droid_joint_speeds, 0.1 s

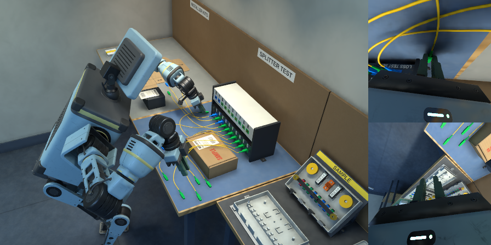R joints 157 75 -85 115 -85 107 -125, 449 -417 271, 37 -10 -92, 29 96 1, 19. L joints 131 58 -104 109 -114 63 -122, 603 304 24, 50 0 -87, 0 100 0, 11. Torso joints 301. Base. Camera 391 -1278 1149, 5 79 -61, 100 -6 0

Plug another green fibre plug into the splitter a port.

[-0.01, 0.01, 0.00, 0.01, 0.00, -0.01, 0.00, 0.82, 0.34, -0.27, -0.01, 0.29, 0.15, 0.35, 0.44, 1.00, 0.003, 0.000, 0.000, 0.00]
